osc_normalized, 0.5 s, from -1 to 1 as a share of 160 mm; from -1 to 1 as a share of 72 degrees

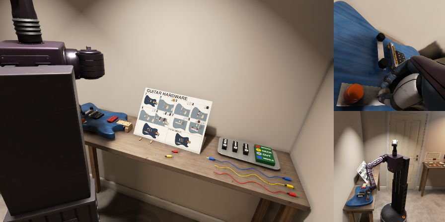R 480 -42 84, -1 0 -100, 34 -94 0, 6, tips 13 28 105, 21 46 105, 5 47 105, -9 35 48, -18 35 44. Base. Camera -662 -172 657, 83 -34 -44, -35 -93 7

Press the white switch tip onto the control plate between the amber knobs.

[-0.001, 0.002, -0.017, 0.000, 0.000, 0.000, 0.93, -0.012, -0.049, 0.013, 0.006, 0.018, 0.009, -0.005, 0.011, 0.006, 0.000, 0.000, 0.000, 0.000, 0.000, 0.000, 0.000, 0.000, 0.000]
